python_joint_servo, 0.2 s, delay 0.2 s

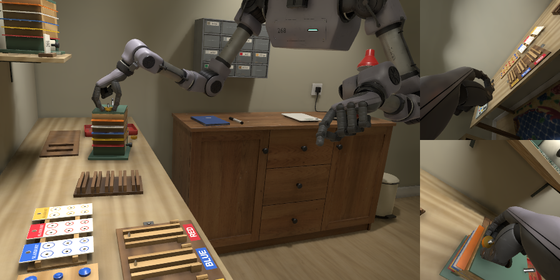R joints 22 15 90 -5 -81 32, 573 -427 189, -1 0 -100, 83 -56 -1, 26, tips 16 26 124, 22 66 125, 5 68 125, -12 43 56, -28 40 51. L joints -15 28 124 2 -48 3, 472 387 221, 43 30 -86, -90 25 -36, 0, tips 32 -78 94, 26 -110 121, 5 -40 64, -11 -38 59, -27 -36 54. Torso joints 613. Base. Camera 1123 659 396, -68 -69 -26, -72 69 5
right.servo_j([0.377, 0.265, 1.570, -0.088, -1.414, 0.556])
right.gripper.move(0.026)
right.move_thumb(0.016, 0.026, 0.124)
right.move_index(0.022, 0.066, 0.125)
right.move_middle(0.005, 0.068, 0.125)
right.move_ring(-0.012, 0.043, 0.056)
right.move_little(-0.028, 0.040, 0.051)
left.servo_j([-0.259, 0.481, 2.164, 0.042, -0.835, 0.047])
left.gripper.move(0.000)
left.move_thumb(0.032, -0.078, 0.094)
left.move_index(0.026, -0.110, 0.121)
left.move_middle(0.005, -0.040, 0.064)
left.move_ring(-0.011, -0.038, 0.059)
left.move_little(-0.027, -0.036, 0.054)
torso.move(0.613)
base.move(0.000, 0.000, 0.000)

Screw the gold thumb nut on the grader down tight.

right.servo_j([0.368, 0.521, 1.574, 0.707, -1.335, -0.293])
right.gripper.move(0.028)
right.move_thumb(0.015, 0.025, 0.124)
right.move_index(0.022, 0.067, 0.125)
right.move_middle(0.005, 0.069, 0.125)
right.move_little(-0.027, 0.040, 0.051)
left.servo_j([-0.260, 0.482, 2.164, 0.039, -0.834, 0.048])
left.move_index(0.027, -0.110, 0.121)
left.move_middle(0.005, -0.040, 0.065)
